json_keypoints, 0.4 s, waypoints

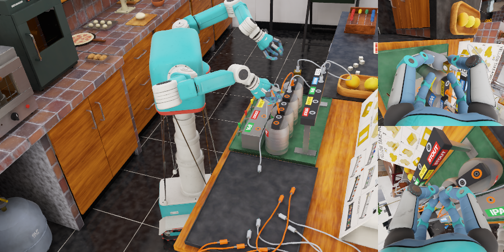R 409 -443 271, 71 11 -69, -65 48 -59, 6, tips 0 -14 122, 5 0 116, 0 5 116, -14 0 122. L 521 10 237, 69 -15 -71, 68 47 56, 36, tips 0 25 123, 25 0 123, 0 -25 123, -25 0 123. Base. Camera 98 -1744 1138, -4 81 -59, 99 -4 -11
{"right": {"points": [323.1, -456.3, 354.1, 417.1, -449.5, 278.7, 400.5, -437.2, 263.5], "thumb": [0.0, -14.3, 121.7], "index": [4.8, 0.0, 115.9], "middle": [0.0, 4.7, 116.5], "ring": [-14.1, 0.0, 122.1]}, "left": {"points": [438.5, 27.7, 322.5, 540.1, 22.9, 253.0, 501.9, -3.2, 221.5], "thumb": [0.0, 24.6, 123.0], "index": [25.1, 0.0, 123.1], "middle": [0.0, -24.7, 123.1], "ring": [-25.0, 0.0, 123.1]}, "base": [0.0, 0.0, 0.000]}

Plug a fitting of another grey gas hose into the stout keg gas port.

{"right": {"points": [327.0, -441.2, 303.2, 419.4, -432.4, 226.5, 407.3, -420.5, 215.9], "thumb": [0.0, 9.1, 104.7], "index": [-15.4, 0.0, 99.8], "middle": [0.0, -17.3, 98.3], "ring": [18.9, -2.0, 95.1]}, "left": {"points": [438.3, 27.3, 322.7, 540.1, 23.0, 253.3, 502.0, -3.4, 221.7], "thumb": [0.0, 24.2, 123.4], "index": [23.6, 0.0, 123.1], "middle": [0.0, -24.9, 122.7], "ring": [-24.9, 0.0, 123.1]}, "base": [-0.2, 0.0, 0.001]}
